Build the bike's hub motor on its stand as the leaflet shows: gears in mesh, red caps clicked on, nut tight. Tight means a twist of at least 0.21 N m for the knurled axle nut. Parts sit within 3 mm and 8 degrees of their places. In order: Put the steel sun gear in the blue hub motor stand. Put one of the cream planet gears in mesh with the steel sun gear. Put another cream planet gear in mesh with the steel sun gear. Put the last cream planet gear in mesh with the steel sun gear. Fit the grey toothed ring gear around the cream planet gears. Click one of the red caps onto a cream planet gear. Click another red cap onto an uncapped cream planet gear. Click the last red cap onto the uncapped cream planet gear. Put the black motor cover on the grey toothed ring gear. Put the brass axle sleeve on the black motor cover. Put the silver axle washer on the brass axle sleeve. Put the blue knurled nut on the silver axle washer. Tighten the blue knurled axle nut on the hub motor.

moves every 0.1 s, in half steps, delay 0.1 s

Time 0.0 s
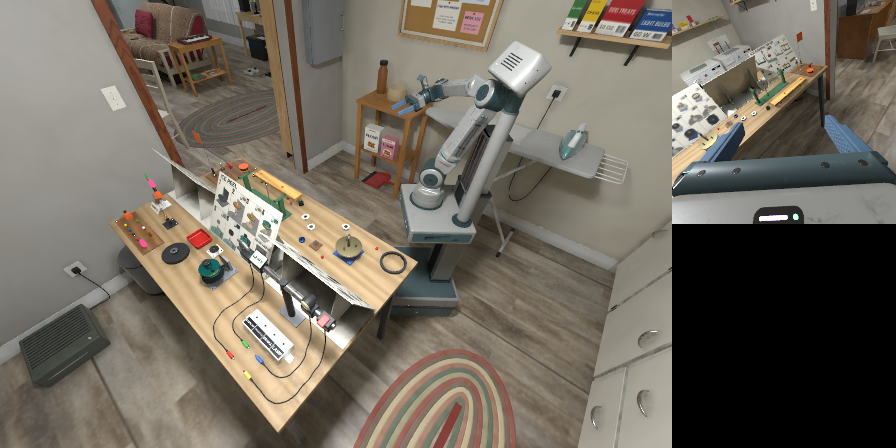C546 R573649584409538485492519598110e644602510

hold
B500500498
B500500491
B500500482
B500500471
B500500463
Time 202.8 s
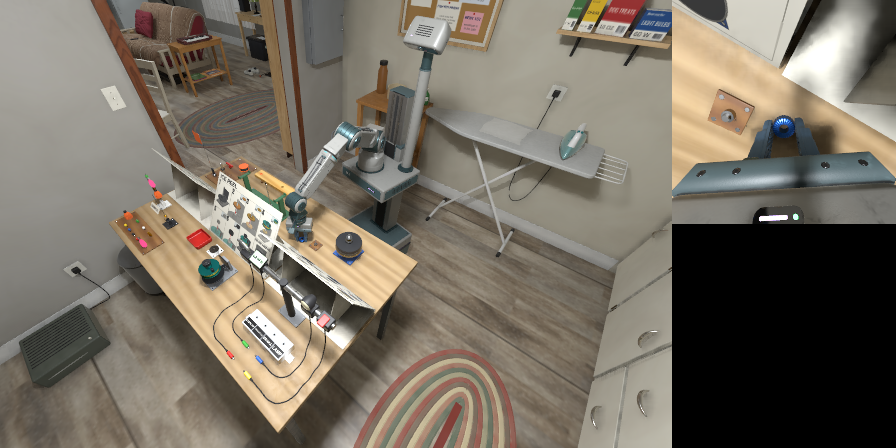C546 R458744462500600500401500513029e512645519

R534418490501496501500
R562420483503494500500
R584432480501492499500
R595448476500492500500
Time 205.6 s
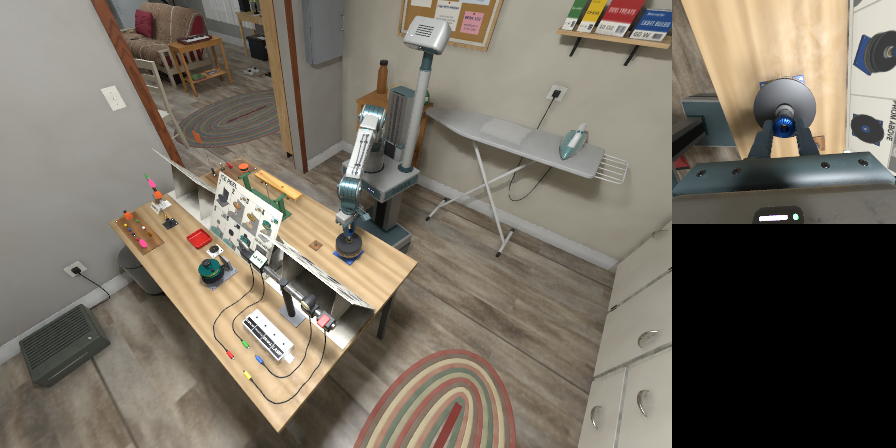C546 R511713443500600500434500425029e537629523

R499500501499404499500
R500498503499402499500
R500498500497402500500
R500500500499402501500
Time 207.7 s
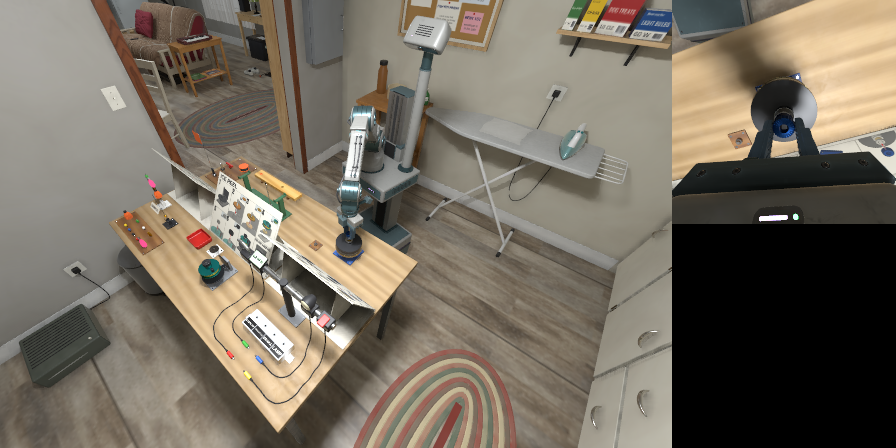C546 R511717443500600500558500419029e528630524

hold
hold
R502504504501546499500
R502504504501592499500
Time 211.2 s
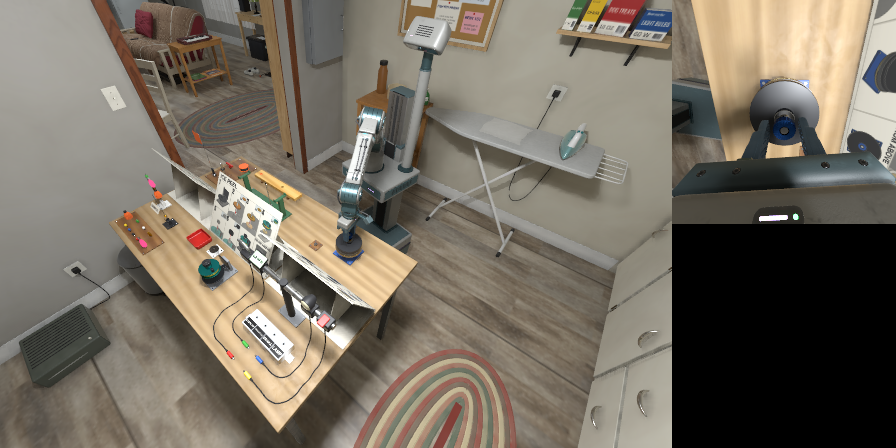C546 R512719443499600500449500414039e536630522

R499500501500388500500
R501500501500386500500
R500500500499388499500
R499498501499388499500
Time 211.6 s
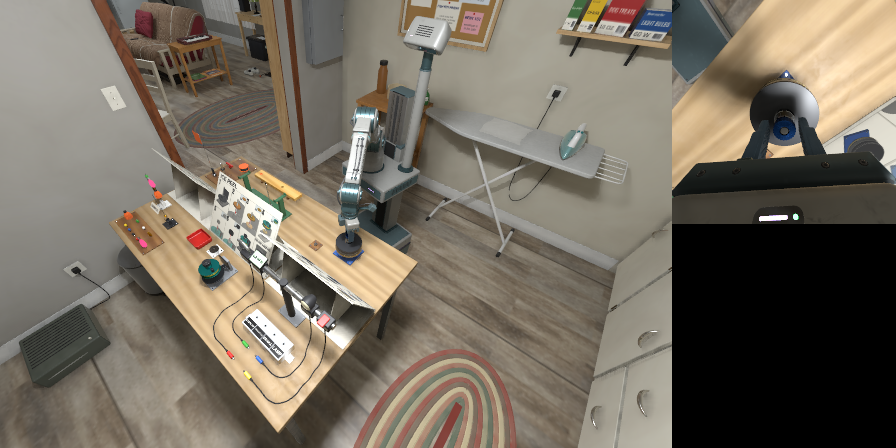C546 R512719443500600501530501405039e530630523

R499498501499388501500
R500500500499388501500
R500500500499388499500
R500500500499388499500
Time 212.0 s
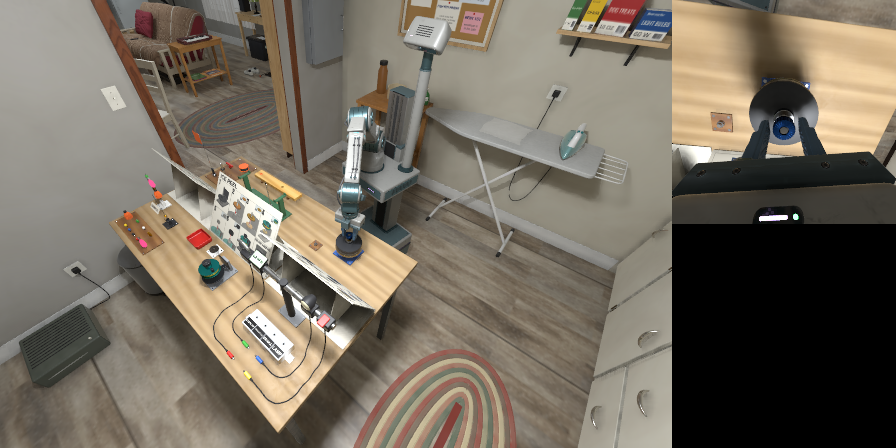C546 R511719443500600500591501458039e525631525

R500498500500388500500
R500500500499388501500
R500500500497388500500
R499498501500388500500
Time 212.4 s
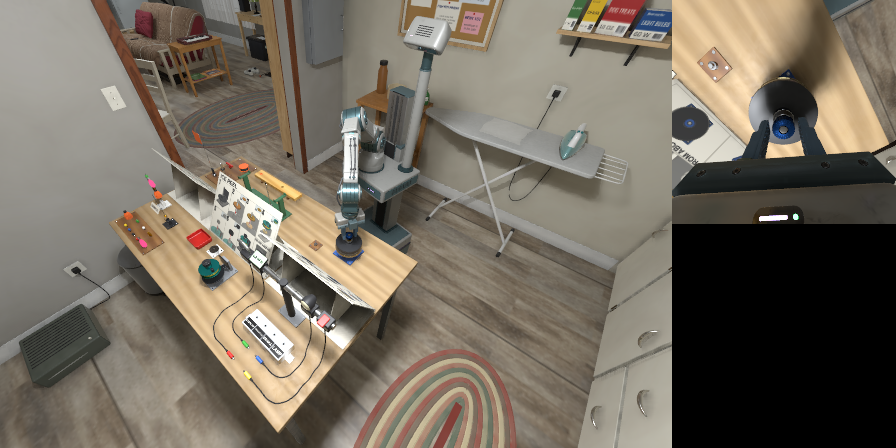C546 R511719443500600500595500530039e519632526

R500498500500388500500
R500500500499388501500
R499500501497386500500
R500498500499386499500e465516506
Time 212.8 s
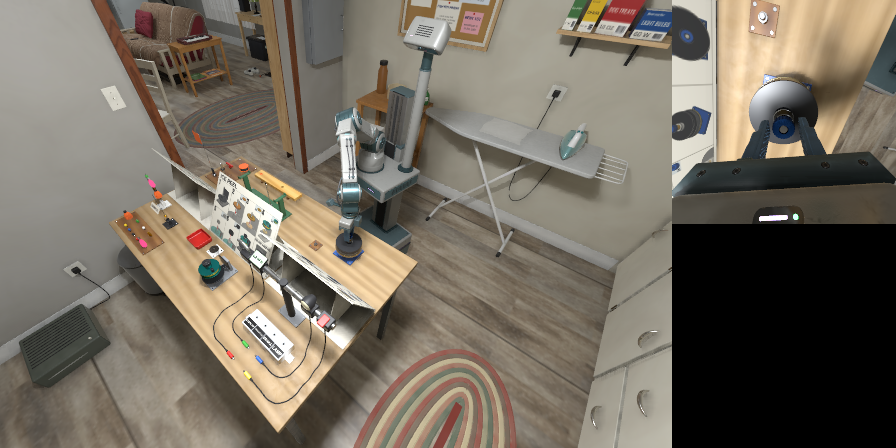C546 R511718443500600500532500595039e513634527

R500500500500388500500
R500500500499388501500
R501500501497388500500
R499498501499406499500
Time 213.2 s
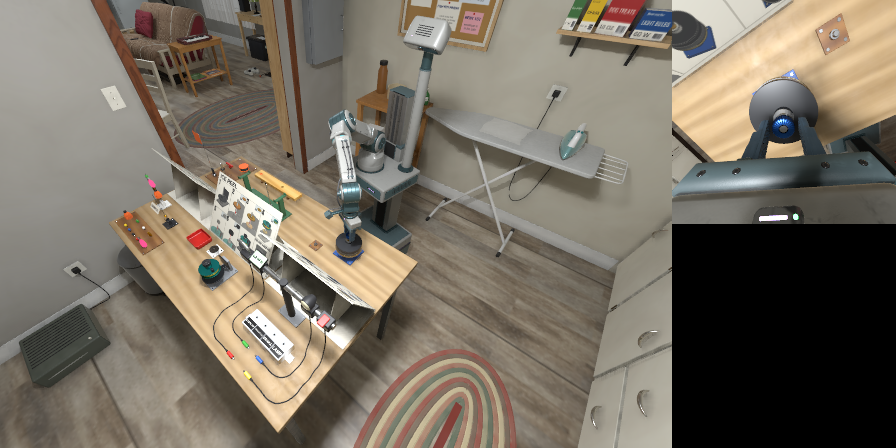C546 R511719443500600501460499592039e507637528

R497500500500448500500
hold
hold
R501500501500502500461
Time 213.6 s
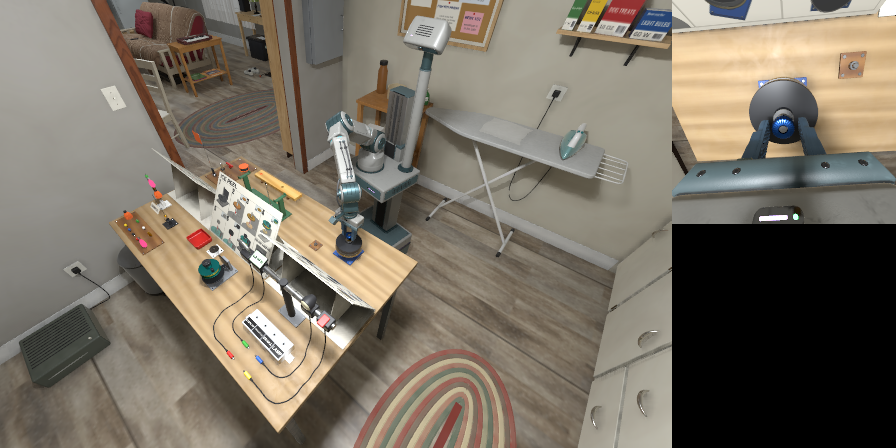C546 R511719443500600501425500566039e504639528

hold
R499500501500500500500
hold
R499500501500516500500
R500500503500558500500
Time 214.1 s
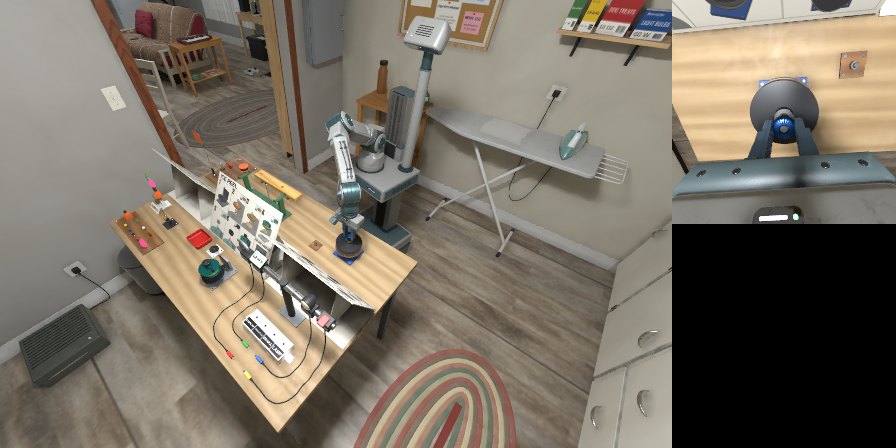C546 R511719443500600500425500566028e504639528

R500500503501596499500
R500500503501610499500
R500500503503612500500
R500500503503612500500
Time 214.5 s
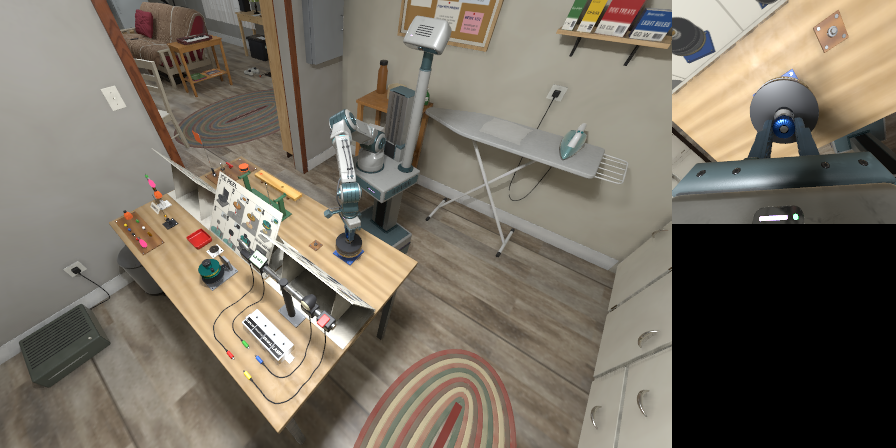C546 R511718443500600500464500593028e508636528

R500502503503610500500
R500502503503610500500e521494495
R500502503504612498500
R500502503503612497500
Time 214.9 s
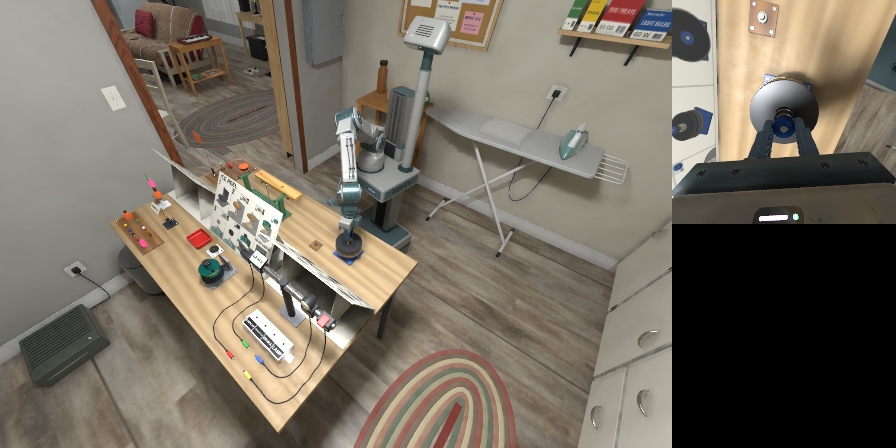C546 R511718443499600499553501585028e513633527

R500502503503612497500
R500502503504610498500
R500502503504610498500
R500502503501610499500
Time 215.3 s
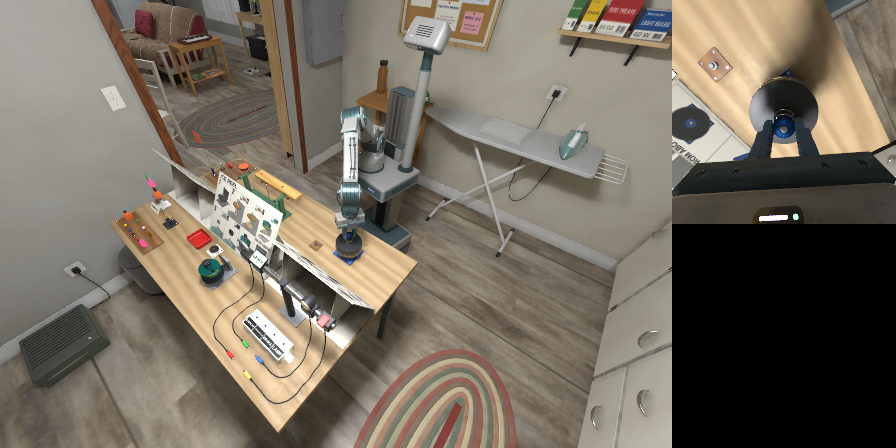C546 R511718443500600500598501519028e519632526

R500504503501612499500
R500504503501612499500
R500504503501610499500
R500504503503610497500
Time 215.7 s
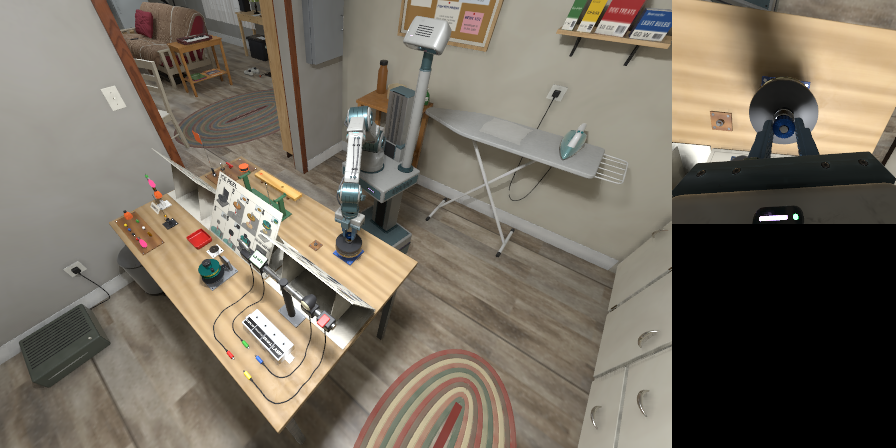C546 R511718443499600500581500441028e525630525

R500504503503612497500
R501504501501612499500
R501504501503610500500
R500504503503610500500
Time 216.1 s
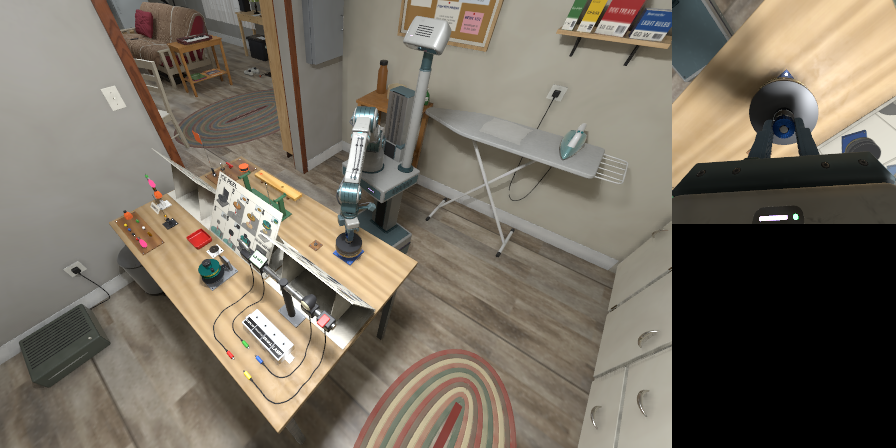C546 R511718443500600500512500401028e531630523

R500506503503610500500
R500506503503610500500
R500506503503612500500
R500506503503612500500
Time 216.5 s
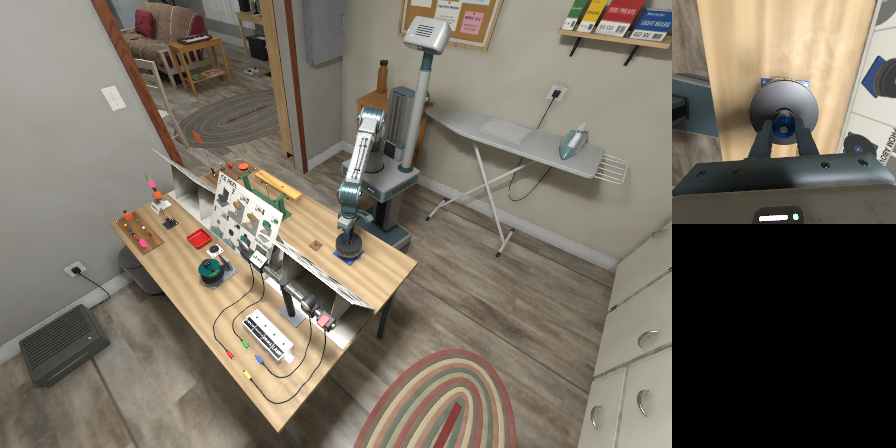C546 R511718443500600500445499417028e537630522

R500506503504610498500
R500506503503610497500
R500506503501594499500
R500506503503552500500
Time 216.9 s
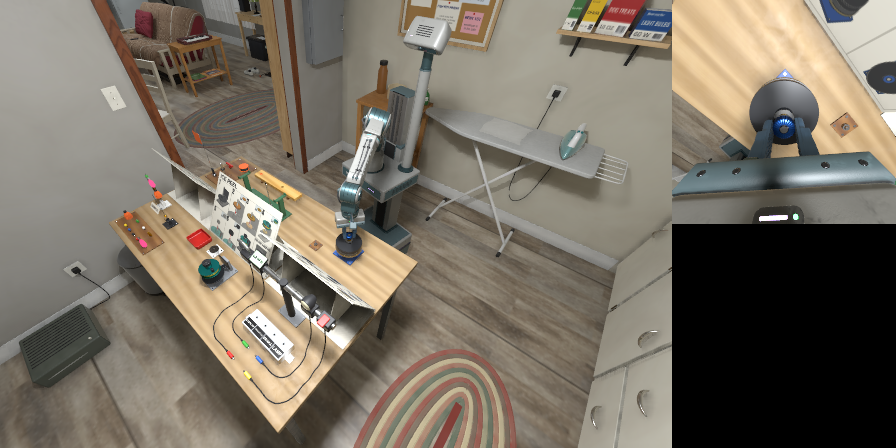C546 R511718443500600500400500493028e543631520

hold
R500506503501502499500
hold
R500500500500500500500
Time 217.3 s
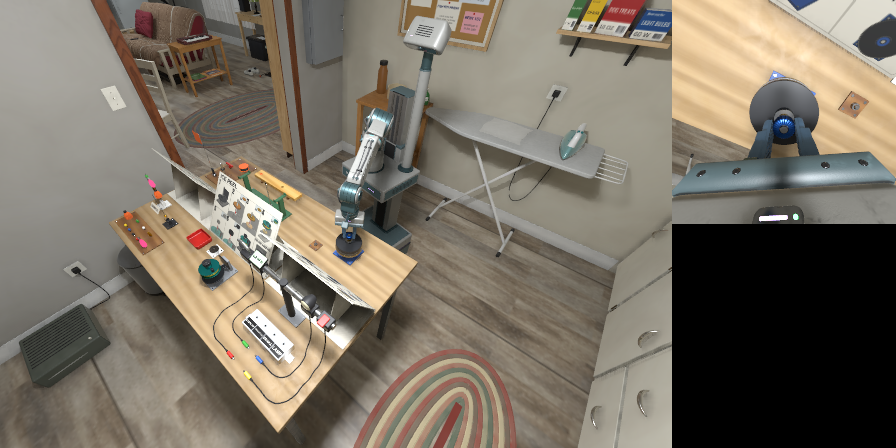C546 R511718443500600500401500517028e544632520

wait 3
R500500500500500500514
R500500500500500500511
hold
hold
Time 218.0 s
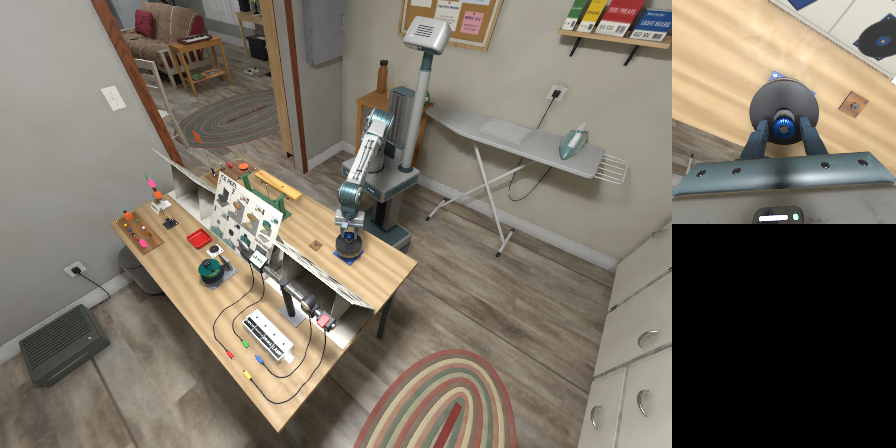C546 R511718443500600500401500517042e544632520

R499500501500490500500
R500502503500450500500
R500504503500408500500
R500502500500390500500
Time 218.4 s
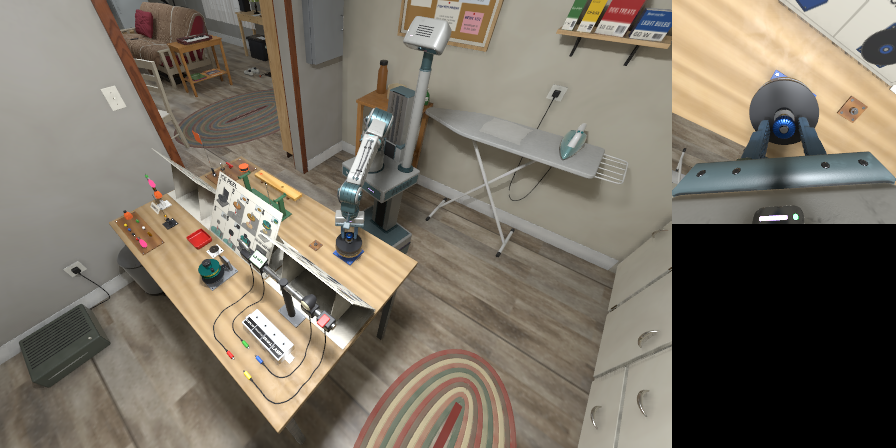C546 R511718443500600500400500501039e543632520

R500500500500388500500
R500500500499388499500
R501500501499388499500
R500500500500388500500
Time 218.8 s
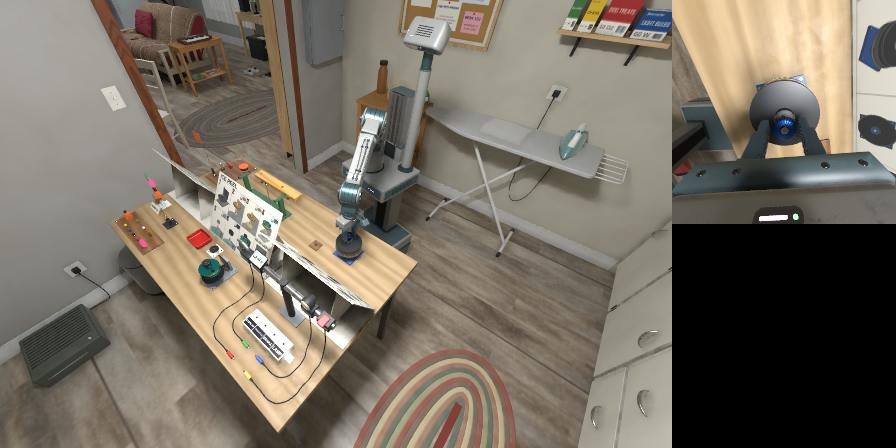C546 R511719443500600500431500427039e538631522

R500498500500388500500
R500498500499388499500
R499498501499388499500
R499500501500388500500
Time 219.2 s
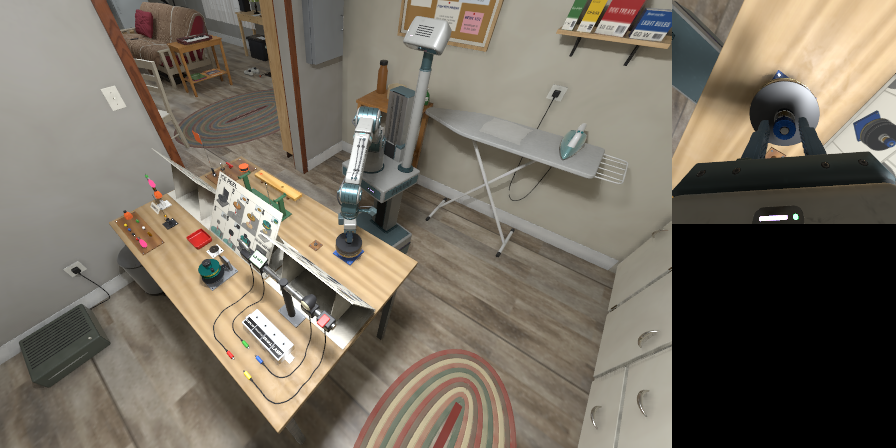C546 R511719443500600500508500400039e532630523

R500500500499388501500
R500500500499386499500
R500498500499386499500
R500500500500388500500
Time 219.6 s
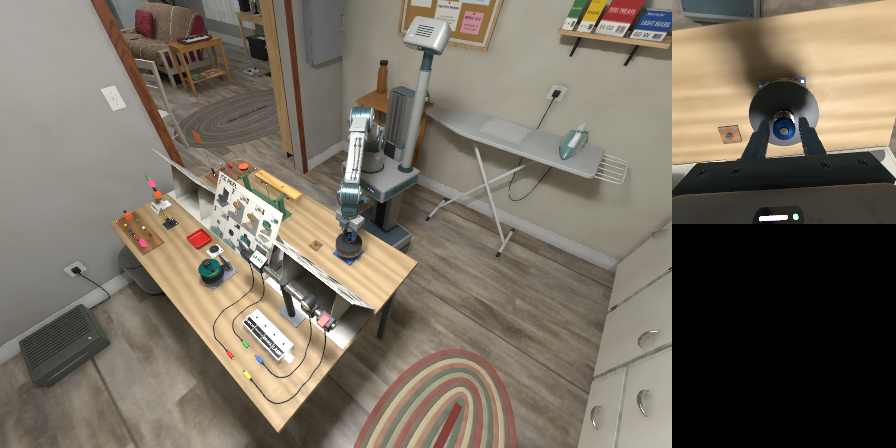C546 R511719443500600500572500431039e526631525

R501500501499388501500
R500500500497388500500
R499498501499388499500
R500498500500388500500
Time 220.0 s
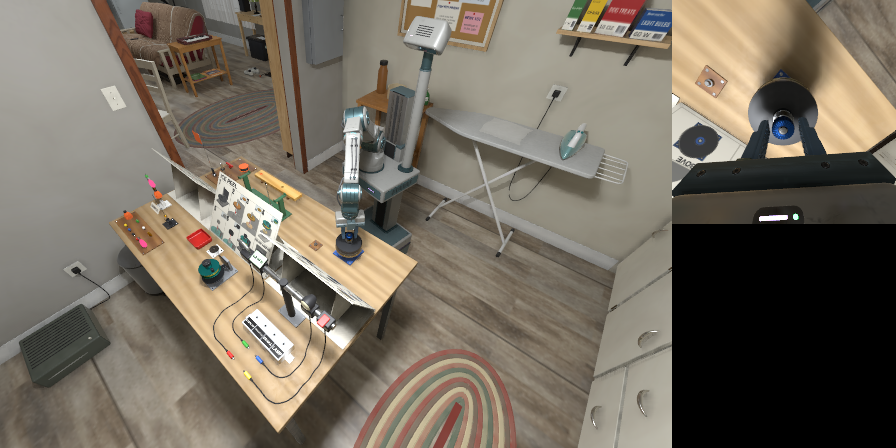C546 R512719443500600500598500518039e520631526

R500498500499388501500
R500500500499388501500
R499500501500388500500
R500500500499388499500
